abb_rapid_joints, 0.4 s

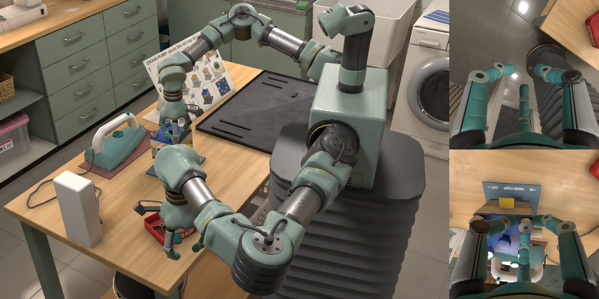R joints 110 19 -125 85 -88 76 159, 557 -117 157, 1 0 -100, 59 81 1, 28, tips 0 -22 146, 19 13 147, -18 10 147. L joints 116 82 -105 127 -121 119 -40, 336 403 225, 0 0 -100, 71 -70 0, 37, tips 0 27 146, 23 -13 146, -23 -13 146. Torso joints 433. Base. Camera 14 1153 1060, 23 -79 -57, -96 -28 0
T_ROB_R: MoveAbsJ [109.9,19.0,-125.3,84.6,-88.3,76.1,159.3], vmax, fine, tool0;
T_ROB_R: g_MoveTo 27.7;
T_ROB_R: Set_thumb [0.0,-21.8,145.7];
T_ROB_R: Set_index [19.2,13.2,146.9];
T_ROB_R: Set_middle [-17.7,10.3,146.6];
T_ROB_L: MoveAbsJ [116.4,82.0,-105.2,126.9,-121.2,119.1,-39.9], vmax, fine, tool0;
T_ROB_L: g_MoveTo 37.4;
T_ROB_L: Set_thumb [0.0,26.9,146.2];
T_ROB_L: Set_index [23.0,-13.1,146.3];
T_ROB_L: Set_middle [-23.3,-13.3,146.5];
Set_torso [433.4];
Set_base [0.0,0.0,0.0];

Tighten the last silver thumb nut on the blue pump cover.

T_ROB_R: MoveAbsJ [109.9,18.8,-125.3,84.5,-88.4,76.3,107.3], vmax, fine, tool0;
T_ROB_R: g_MoveTo 32.1;
T_ROB_R: Set_thumb [0.0,-23.6,146.7];
T_ROB_R: Set_index [20.7,12.9,146.9];
T_ROB_R: Set_middle [-20.6,11.9,146.7];
T_ROB_L: Set_thumb [0.0,26.3,146.2];
T_ROB_L: Set_index [23.0,-13.2,146.2];
T_ROB_L: Set_middle [-23.3,-12.7,146.4];
Set_base [0.0,-0.1,0.0];
